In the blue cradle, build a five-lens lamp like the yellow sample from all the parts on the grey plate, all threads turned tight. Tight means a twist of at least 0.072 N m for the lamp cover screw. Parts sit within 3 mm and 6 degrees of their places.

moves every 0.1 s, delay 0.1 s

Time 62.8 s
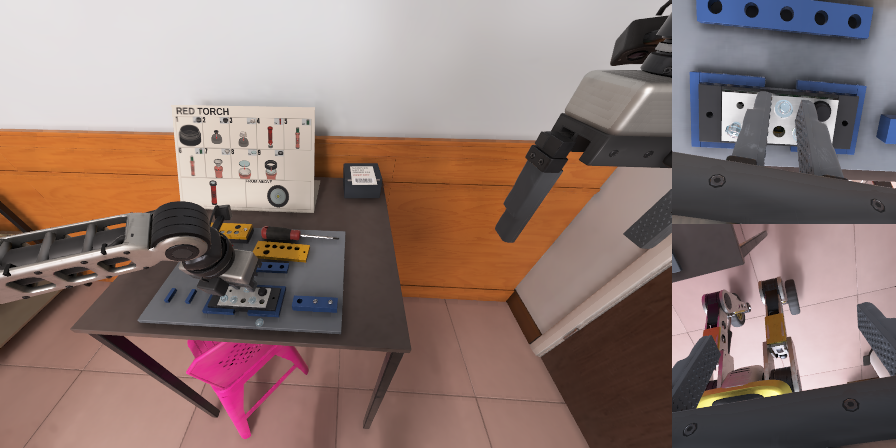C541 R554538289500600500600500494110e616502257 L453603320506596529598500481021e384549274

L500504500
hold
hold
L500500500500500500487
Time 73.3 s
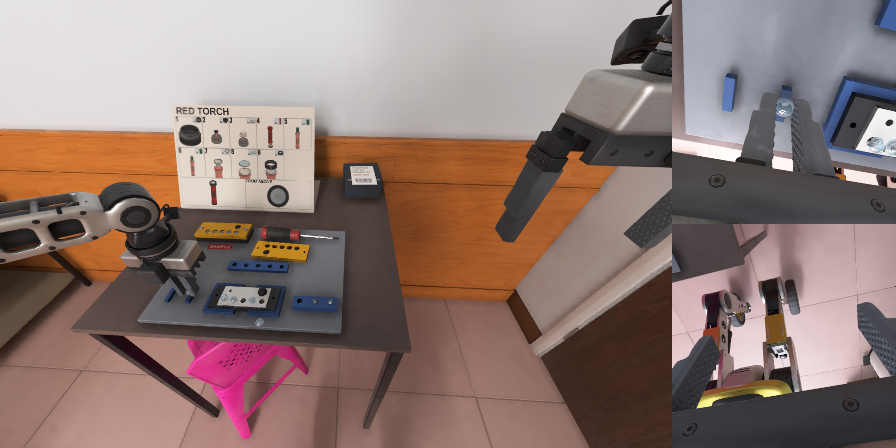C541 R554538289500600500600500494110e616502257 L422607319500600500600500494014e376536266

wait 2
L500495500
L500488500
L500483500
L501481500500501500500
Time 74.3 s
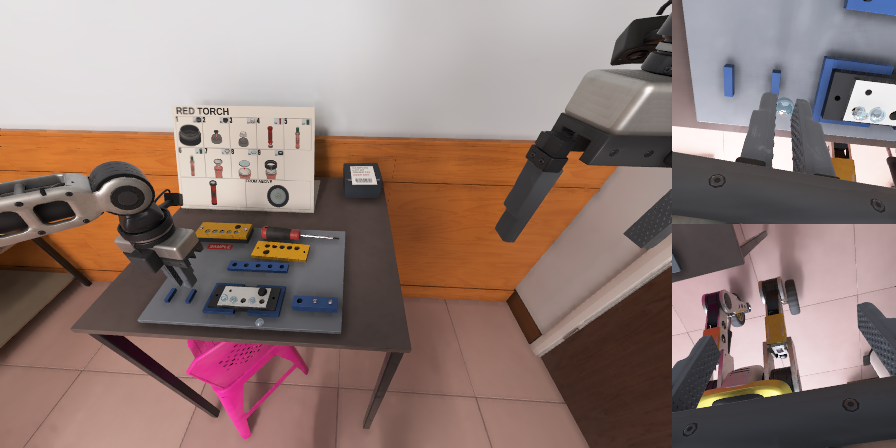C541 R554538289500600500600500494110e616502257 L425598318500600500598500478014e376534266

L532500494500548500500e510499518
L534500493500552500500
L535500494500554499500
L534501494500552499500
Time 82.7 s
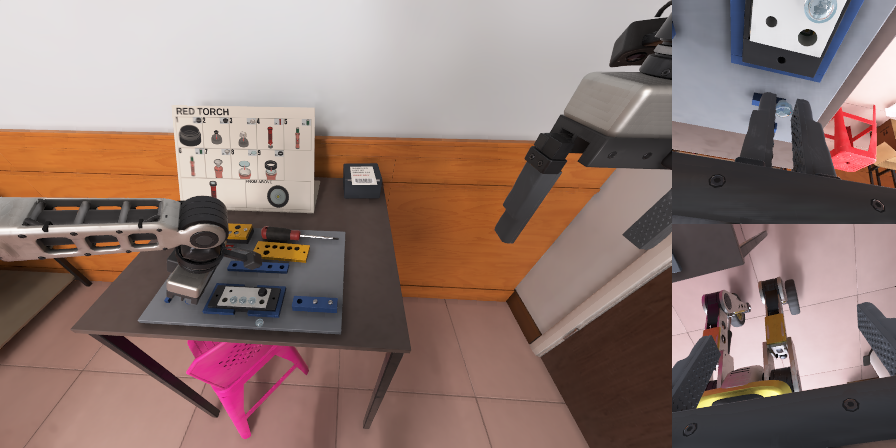C541 R554538289500600500600500494110e616502257 L428606315458591502495500400014e388535283

L500506500
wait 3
L500500500
L500501500
L500503500
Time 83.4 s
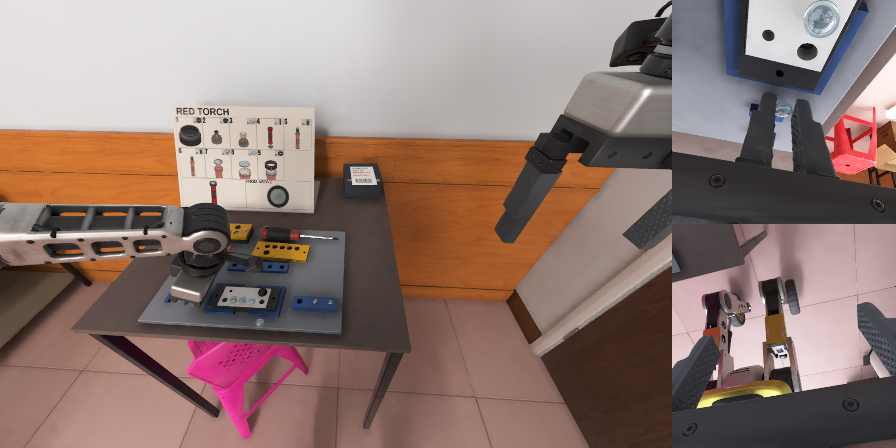C541 R554538289500600500600500494110e616502257 L428608315459591502495500400014e389537283

L500503500500501500500
L501502500
L501501500500500500507
L500501500
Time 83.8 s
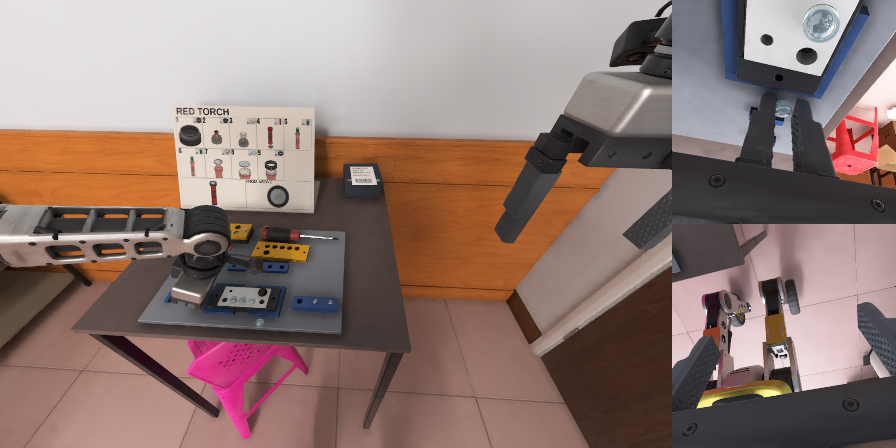C541 R554538289500600500600500494110e616502257 L428609315458591502494500400014e389537284

hold
hold
L500500500500500499500
L500500500500500496500
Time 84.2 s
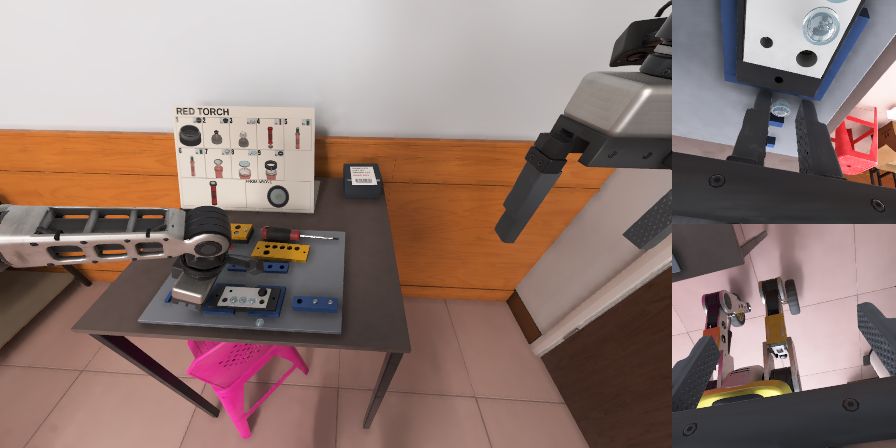C541 R554538289500600500600500494110e616502257 L428609315458591502494500400021e389537284

L500500500499500492500
L499500499499500484500
L498500500499500478500
L498499500499500478500
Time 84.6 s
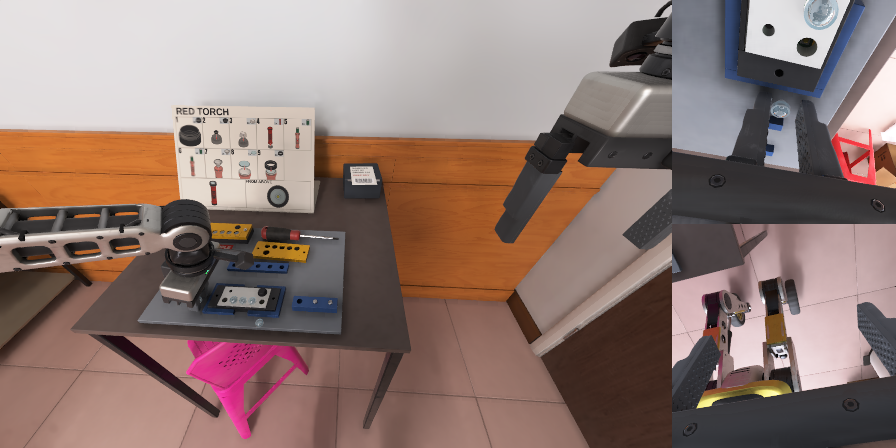C541 R554538289500600500600500494110e616502257 L428609315476597501495500400021e384536278

L499499501499500481500
L500500501499500488500
L500500500500500495500
L500500499500500498500
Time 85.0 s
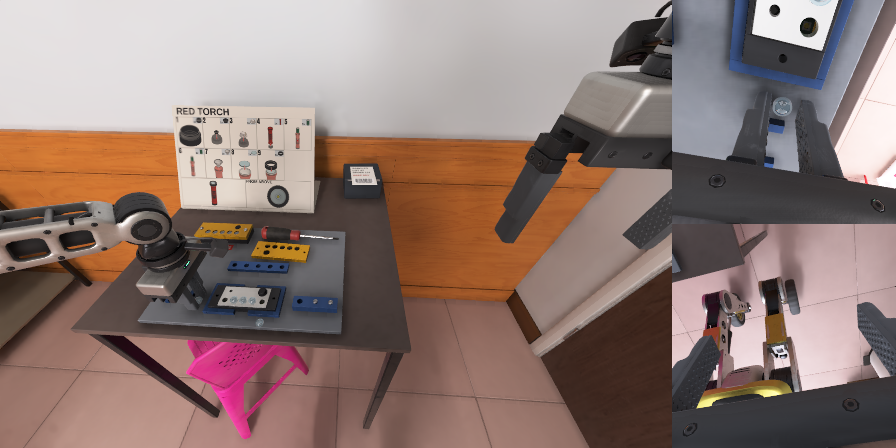C541 R554538289500600500600500494110e616502257 L427609315498600500494500400021e377536268

hold
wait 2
L500500501
L501500502500500500487
hold
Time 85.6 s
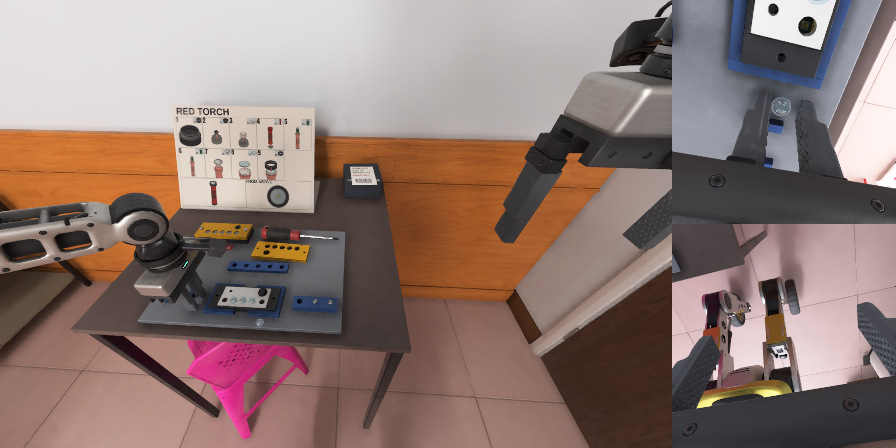C541 R554538289500600500600500494110e616502257 L427609315500600500494500400021e377536267

L500500501
hold
hold
hold
L500495500
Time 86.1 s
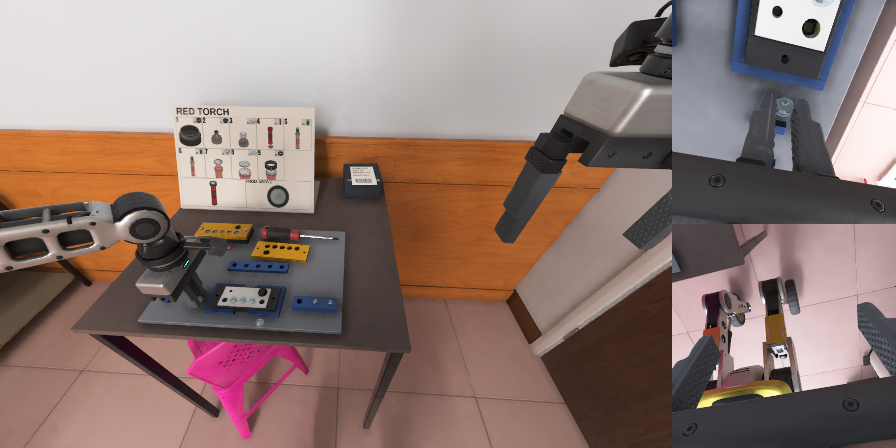C541 R554538289500600500600500494110e616502257 L427609316500600500494500400013e377536267

L500489500
L500481500
L501476499
L506481499
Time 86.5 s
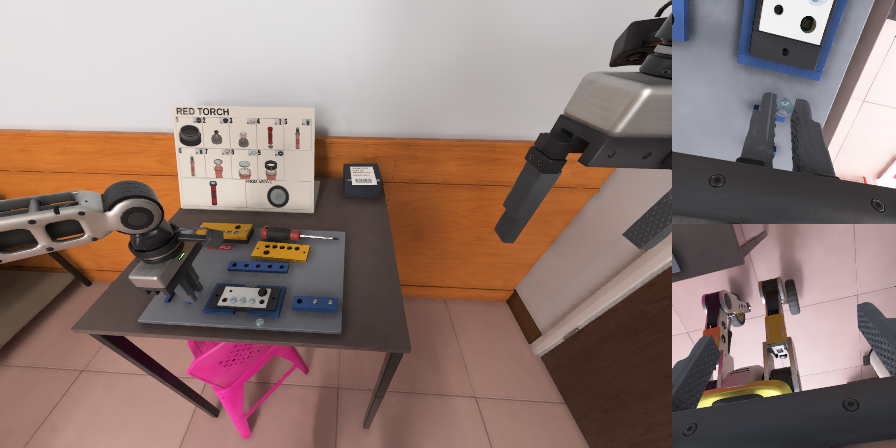C541 R554538289500600500600500494110e616502257 L427603316500600500494500400013e377535266

L513489499
L525496498
L532501497e513500522
L528506497e512499520
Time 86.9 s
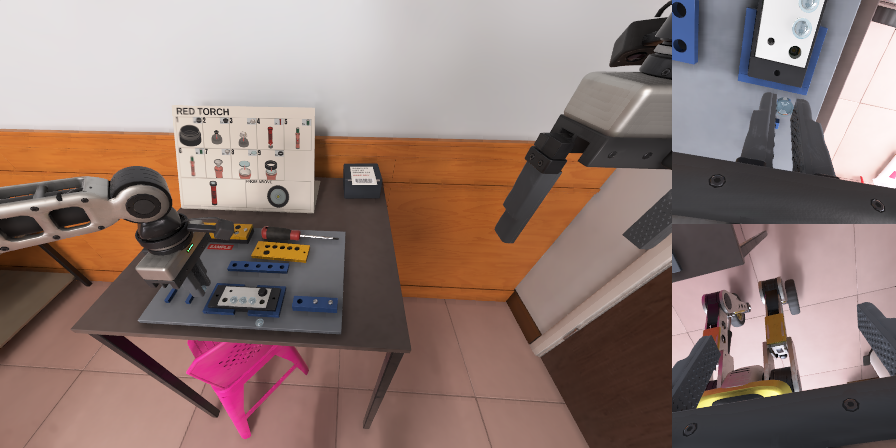C541 R554538289500600500600500494110e616502257 L434598315500600500495500400013e378534270

L518510498
L509511499
L503510500
L500506500
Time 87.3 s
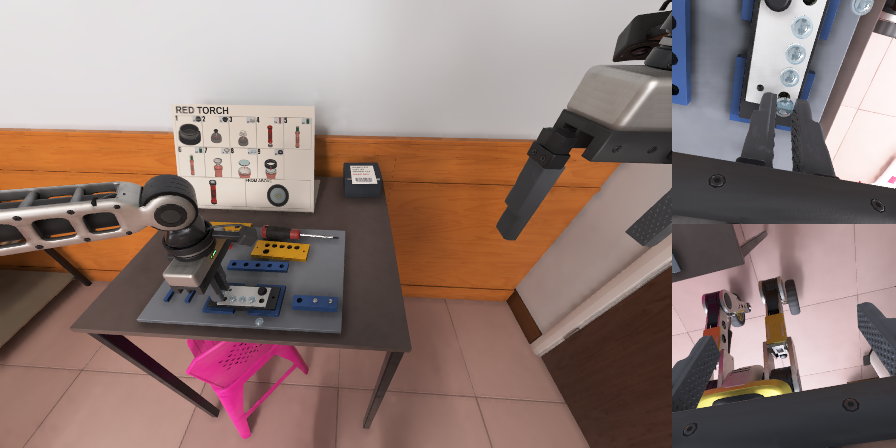C541 R554537289500600500600500494110e616502257 L443602314500600500494500400013e382533276

hold
hold
L499501500
L499502500
L500504500
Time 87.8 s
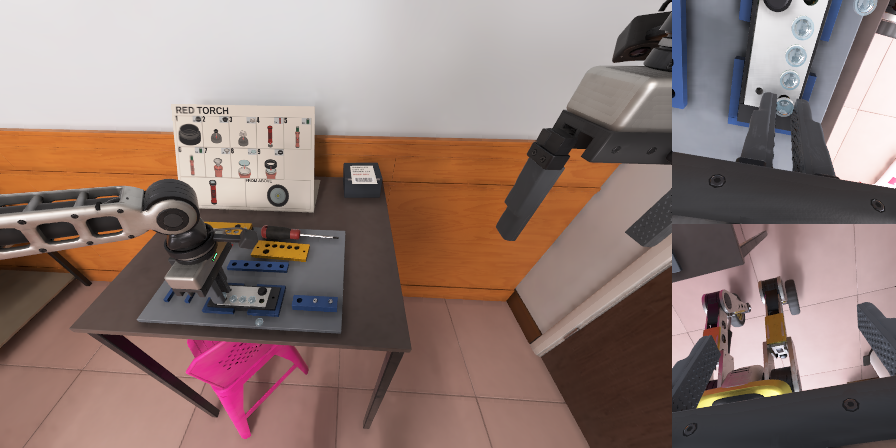C541 R554538289500600500600500494110e616502257 L442603314500600500494500400013e382534276

L500506500
L500505500
L500503500500500500510
L500501500500500500508
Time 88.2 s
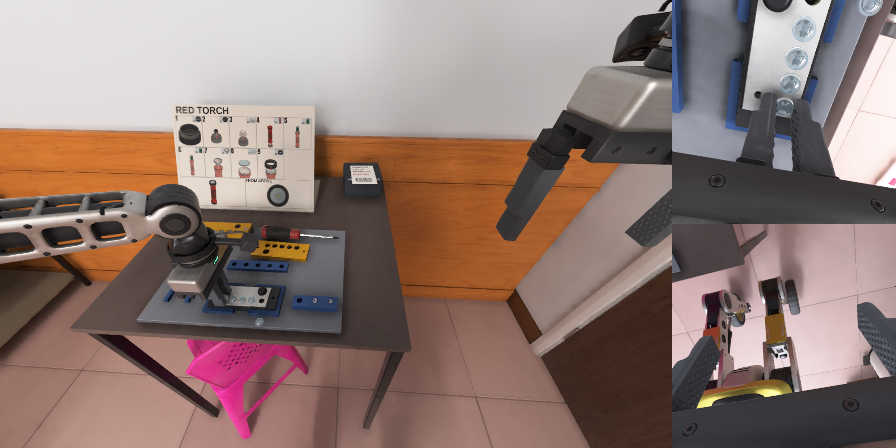C541 R554538289500600500600500494110e616502257 L442605314500600500494500400013e383535276

hold
hold
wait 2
L500495500
L501489500500499500504
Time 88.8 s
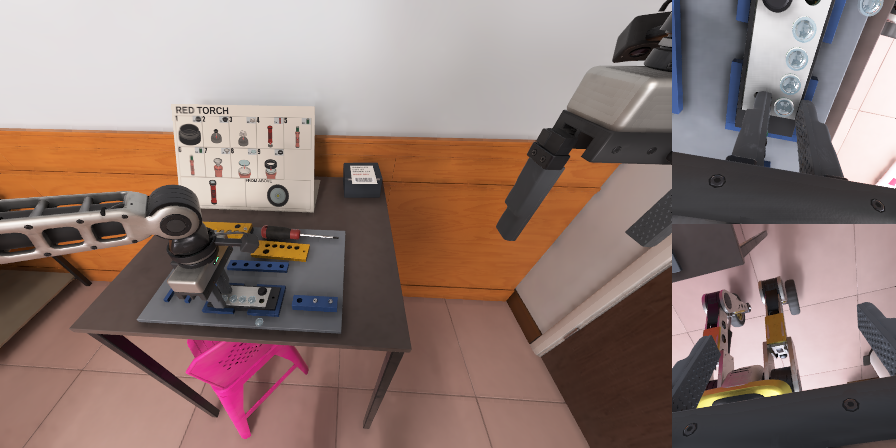C541 R554538289500600500600500494110e616502257 L442605314500600500494500400021e383535276

L503487498500494500500
L506488496500486500500
L511492493500472500500
L517497490500460500500
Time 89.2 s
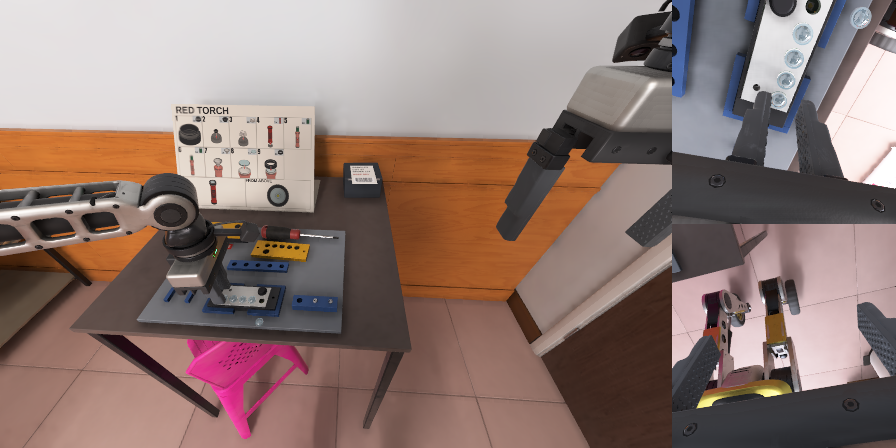C541 R554538289500600500600500494110e616502257 L444600313500600500511500401025e383534276

L520500488500452500500
L521500487500447500500e510501512
L523500486499445500500
L523501487499446500500
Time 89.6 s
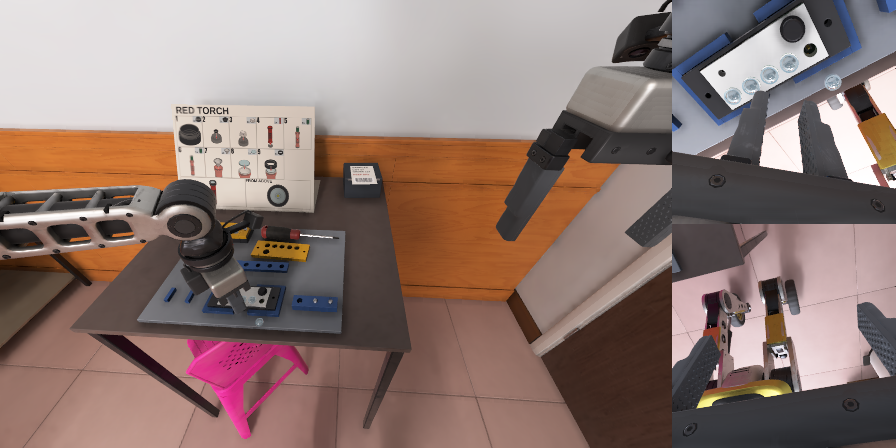C541 R554538289500600500600500494110e616502257 L453600308500600500575500434025e386535280

L519502488500452500500
L515504490500460500500
L510509493500474500500
L506513497500486500500
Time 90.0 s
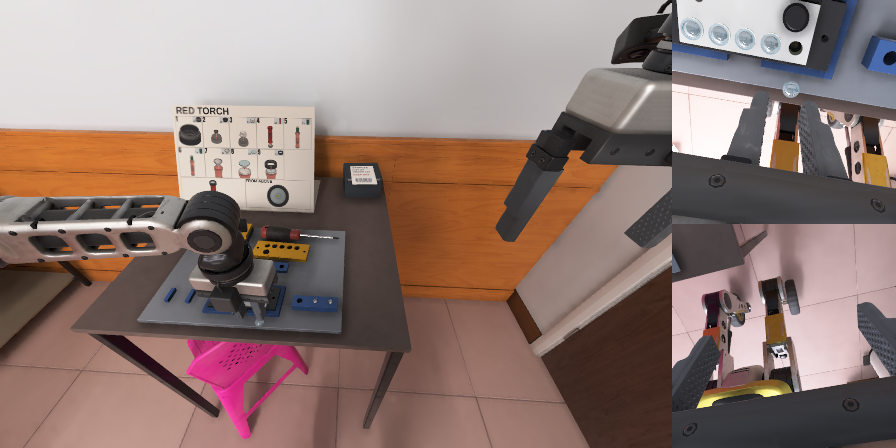C541 R554538289500600500600500494110e616502257 L461601303500600500600500495025e391538286

L502512499500494499500
L501508500
L500504500500500500500
hold
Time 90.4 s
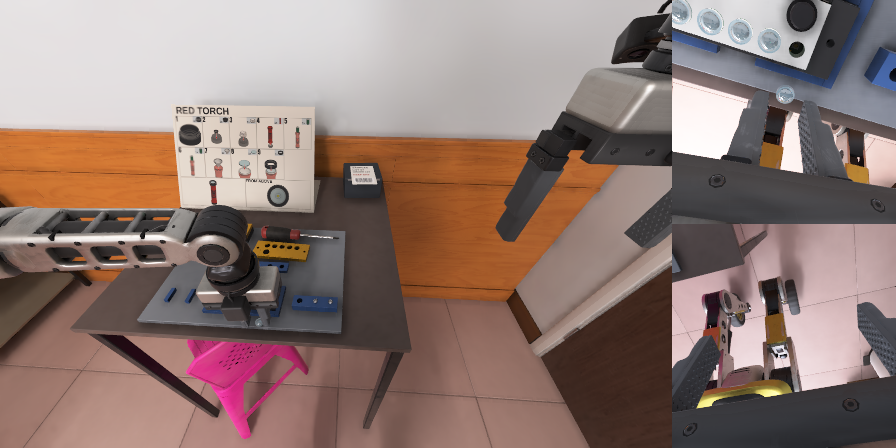C541 R554538289500600500600500494110e616502257 L462605302500600500600500503025e392541286

hold
L500502500
L500505500
L500507500
L500507500
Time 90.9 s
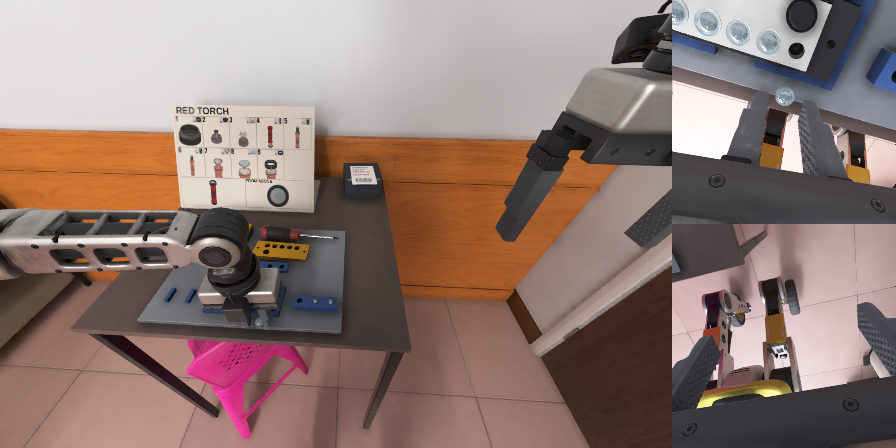C541 R554538289500600500600500494110e616502257 L462607302500600500600500503025e392541286

hold
L499501500
L499500500500500500483
L500500500
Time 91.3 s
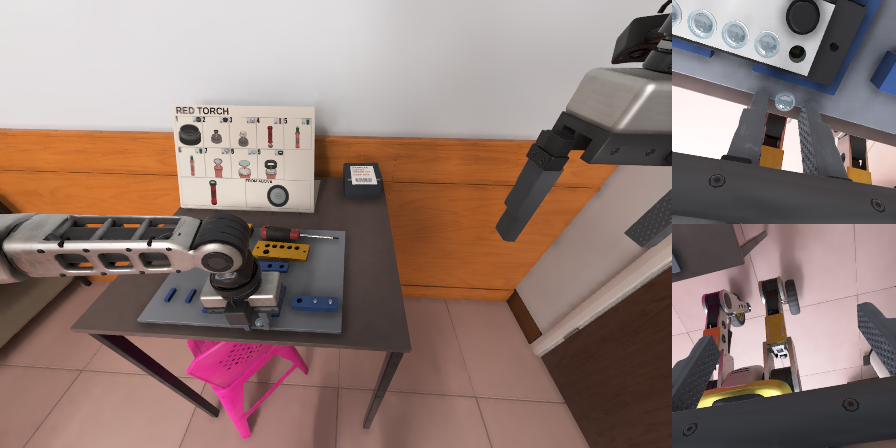C541 R554538289500600500600500494110e616502257 L462608302500600500600500503025e392542286

hold
hold
hold
hold
L500495500e500494501
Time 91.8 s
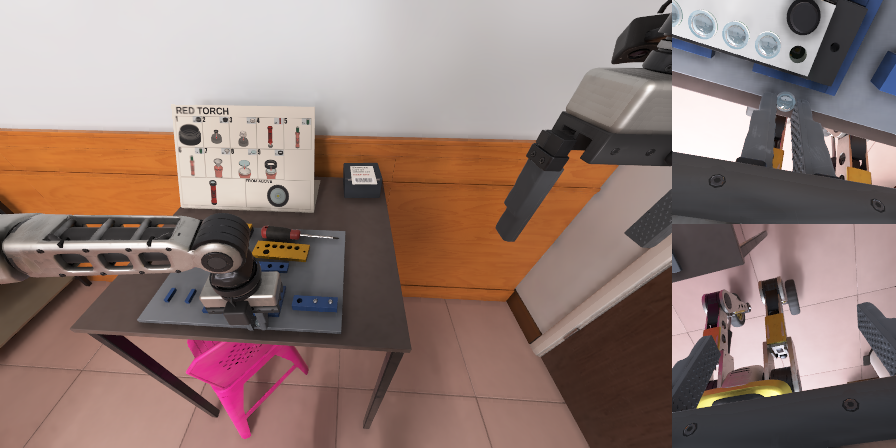C541 R554538289500600500600500494110e616502257 L462609302500600500600500503014e392542286

L500488500
L500481500
L500477500500499500500
L500481503500493500500
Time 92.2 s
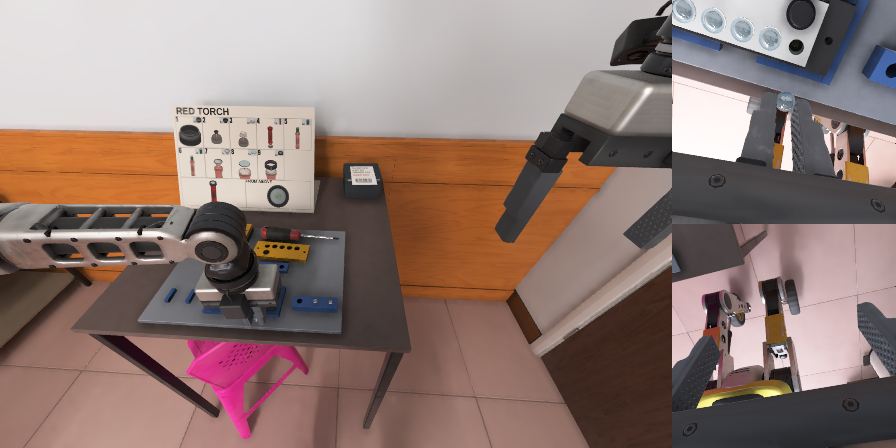C541 R554538289500600500600500494110e616502257 L462603302500600500600500503014e392539286

L500489507500486500500
L500496512500473500500
L501499517500462500500
L501502518500460500500e506500505
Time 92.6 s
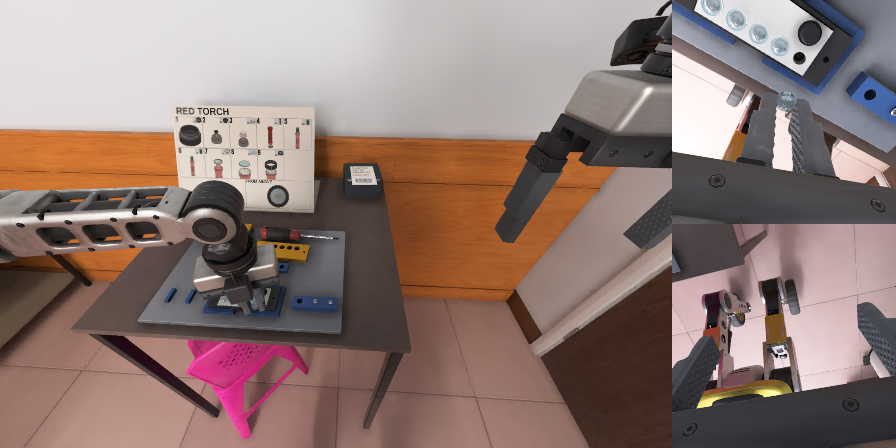C541 R554538289500600500600500494110e616502257 L462598306500600500594500534014e392538287

L501504516500464500500
L500508510500476500500
L500512505500488500500
L500511502500495500500
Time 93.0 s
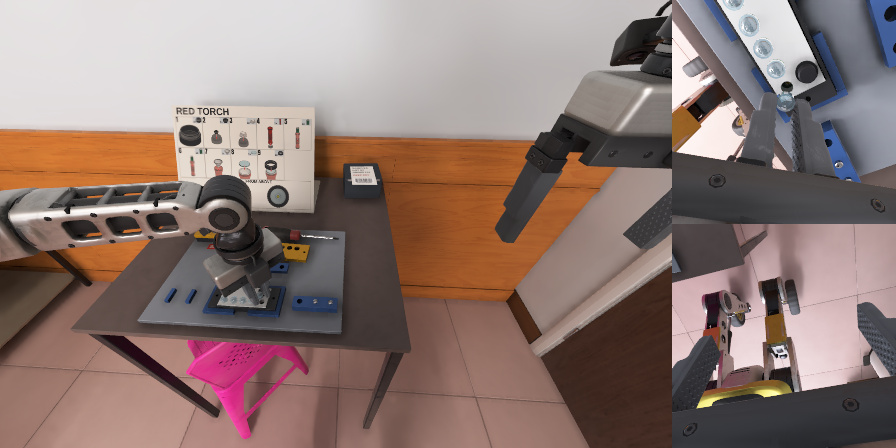C541 R554538289500600500600500494110e616502257 L462601312500600499570500571014e394539289

L500506501
L500503500
hold
hold
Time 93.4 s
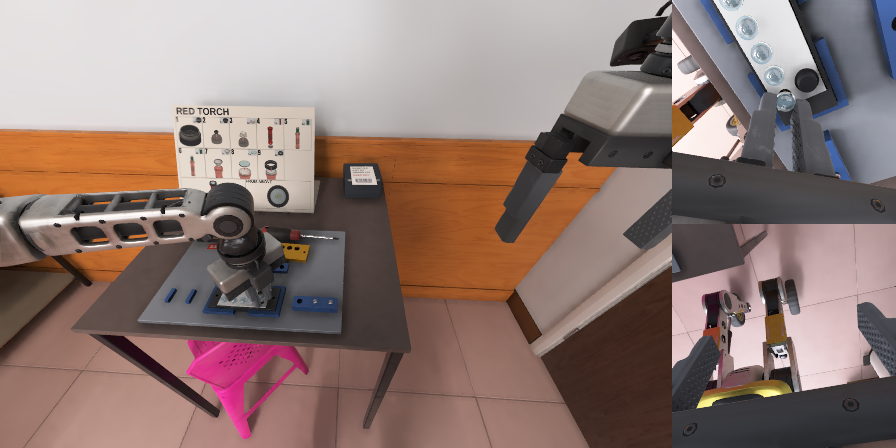C541 R554538289500600500600500494110e616502257 L462603312500600500568500573014e395540289

hold
L500501500
L500502500
L500504500
L500505500
L500504500
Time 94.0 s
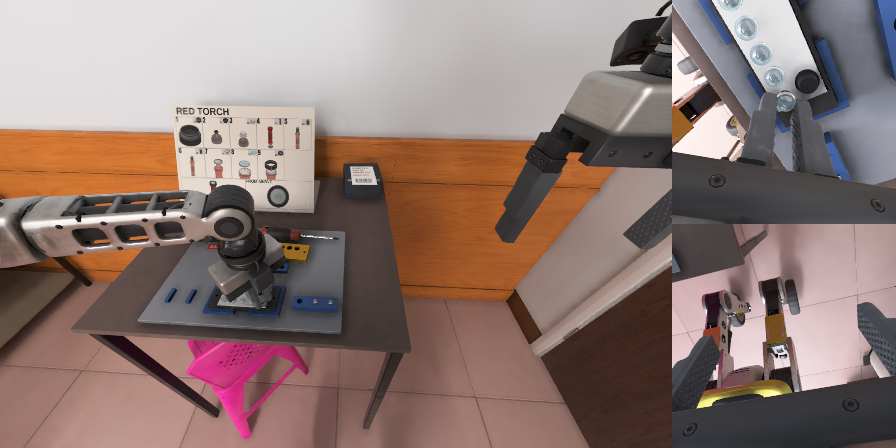C541 R554538289500600500600500494110e616502257 L462605312500600500568500573014e395541289

L500503500500500500510
L500501500500500500507
L500500500
hold
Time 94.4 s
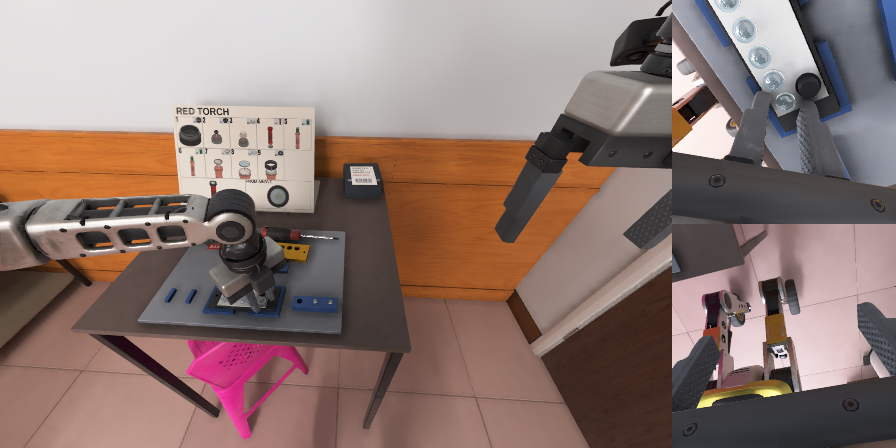C541 R554538289500600500600500494110e616502257 L462606312500600500568500573022e395541289

hold
hold
L500495500
L500489501500499500538
L502486506500497500500
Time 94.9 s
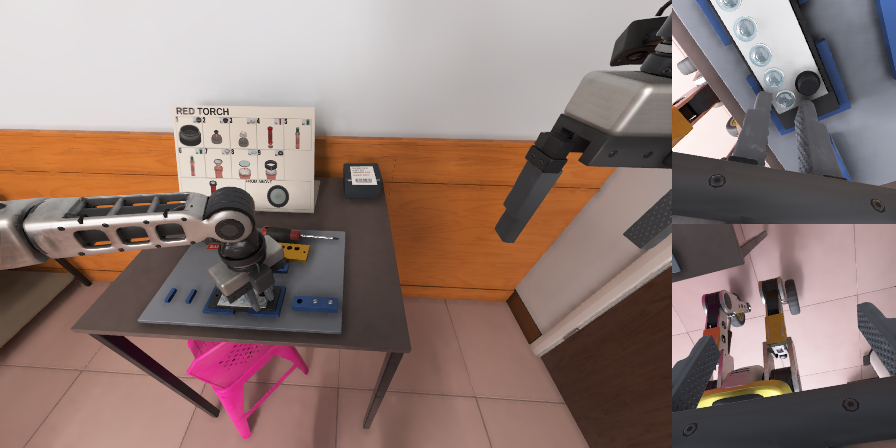C541 R554538289500600500600500494110e616502257 L462605312500600500568500573021e395541289

L505488514500493500500
L509493526500487500500
L513497537500481500500
L516500545500477500500e529499520
